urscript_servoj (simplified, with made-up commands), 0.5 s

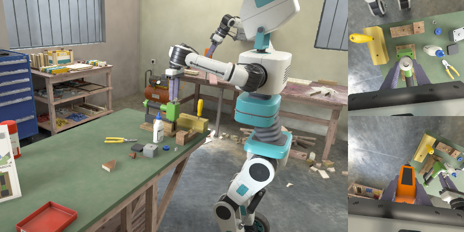R joints 142 52 -106 118 110 -84 54, 428 -194 1166, 42 7 -91, -17 99 0, 42. L joints 105 19 -101 83 -76 85 -121, 500 71 976, 0 0 -100, 5 100 0, 41. Torso joints 357. Base. Camera -213 1430 1429, 43 -83 -35, -88 -48 5
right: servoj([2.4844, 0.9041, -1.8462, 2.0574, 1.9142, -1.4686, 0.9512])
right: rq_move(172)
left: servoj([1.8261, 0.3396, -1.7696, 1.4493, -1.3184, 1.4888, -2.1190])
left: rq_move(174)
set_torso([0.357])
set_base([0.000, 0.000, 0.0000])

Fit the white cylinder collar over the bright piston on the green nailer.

right: servoj([2.4862, 0.9034, -1.8447, 2.0563, 1.9164, -1.4708, 0.9510])
right: rq_move(192)
left: servoj([1.8008, 0.3419, -1.7817, 1.4627, -1.3409, 1.4616, -2.1092])
left: rq_move(196)
